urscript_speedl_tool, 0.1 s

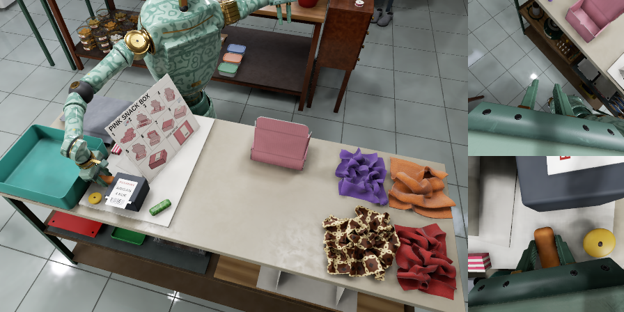R -511 1098 750, 25 97 3, -12 6 -99, 37. L 226 803 1405, 16 88 -45, -94 0 -34, 30. Base. Camera 1927, 0 78 62, 100 0 0

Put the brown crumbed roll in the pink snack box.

speedl(in_tool([0.002, 0.003, -0.002, 0.01, -0.02, 0.02]), a=5) # right
rq_move(176) # right
speedl(in_tool([0.000, 0.000, 0.000, 0.00, 0.00, 0.00]), a=5) # left
rq_move(185) # left
set_base([0.000, 0.000, 0.00])
